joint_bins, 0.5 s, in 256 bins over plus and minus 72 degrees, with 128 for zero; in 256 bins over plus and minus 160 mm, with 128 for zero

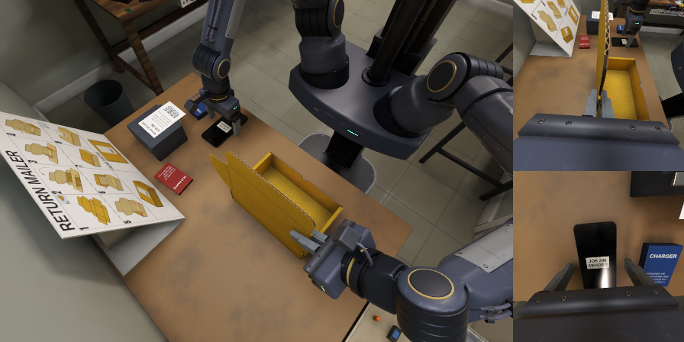R joints -9 32 -19 112 -17 37 4, 423 -253 23, 0 0 -100, 5 -100 0, 96. L joints 40 65 75 67 -33 78 -72, 578 140 166, -3 -77 -64, -100 4 0, 6. Torso joints 516. Base. Camera 713 165 643, -33 -33 -88, -68 74 -2

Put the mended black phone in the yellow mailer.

129 130 128 128 128 126 128 149 128 128 128 128 128 128 128 1 128 128 128 128
